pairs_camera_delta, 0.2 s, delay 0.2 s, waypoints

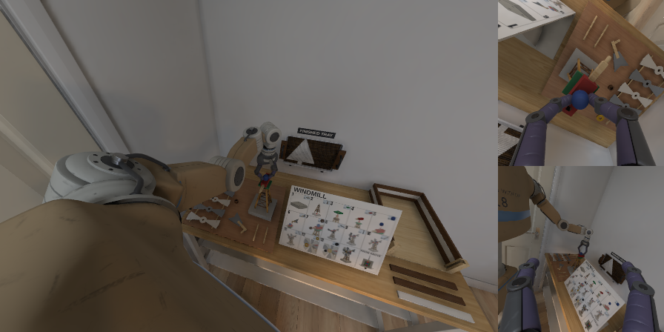R 447 221 151, -63 -45 63, 73 -63 27, 126, tips 0 -74 146, 0 74 147. L 78 51 784, 0 75 66, -96 18 -21, 19, tips 0 17 146, 0 -19 146. Base. Head 48 41. Camera 814, 0 -75 -66

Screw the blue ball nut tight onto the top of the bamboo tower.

R: position x=+1 y=+0 z=+0 rotation rx=+0.0 ry=+0.1 rz=+0.0 | L: position x=+0 y=+0 z=+0 rotation rx=-0.2 ry=+16.3 rz=+14.4 grip=-15 thumb thumb_x=+0 thumb_y=-14 thumb_z=-6 index index_x=+0 index_y=+23 index_z=-10 | base forward=+0 left=+0 turn_left=+0.0 | head pan=-0.7 tilt=-0.1
